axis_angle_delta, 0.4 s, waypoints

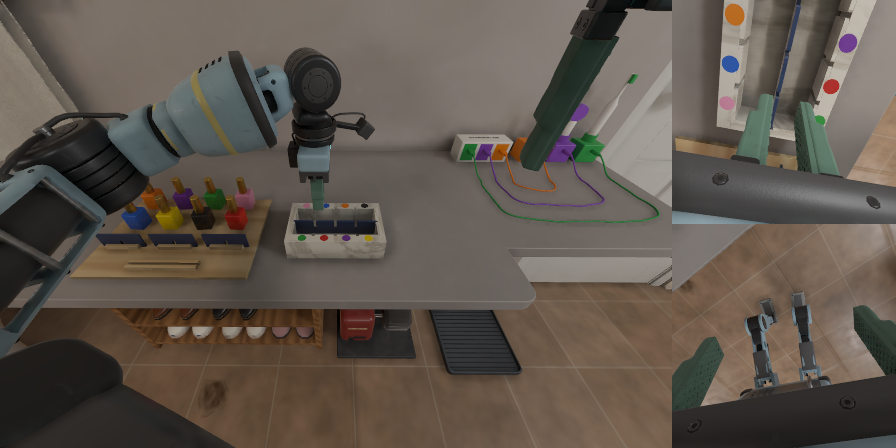R 422 -100 329, 0 0 -100, 0 -100 0, 110. L 580 206 112, 1 0 -100, -94 -35 -1, 20. Base. Camera 219 30 407, 69 27 -67, 36 -93 0

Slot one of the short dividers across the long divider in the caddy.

right position: 0.0 0.1 0.0; rotation: -0.84 0.44 -0.33 0.1
left position: -4.6 9.0 0.0; rotation: -1.00 -0.07 0.05 1.0; gripper: 2.7
base: 0.0 0.0 0.0
